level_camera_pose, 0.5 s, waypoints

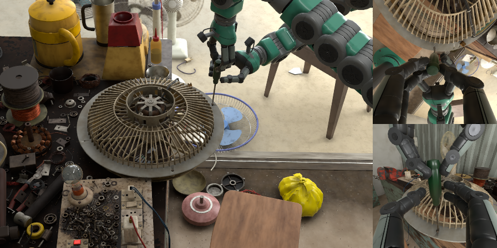R 123 981 1294, -77 -1 -63, -63 -6 77, 31, tips 0 -25 146, 12 23 147, -12 24 146. L 118 937 1291, -5 100 4, -50 -5 86, 11, tips 0 14 144, 12 -17 146, -12 -11 145. Camera 1163, 2 67 74, 100 -3 0
R531745573423499437437494577031t500500500i500500500m500500500 L530734573495600504450495586011t500500500i500500500m500500500

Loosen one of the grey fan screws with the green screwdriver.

L530734573495600504460495592000t500476487i500523490m500515494
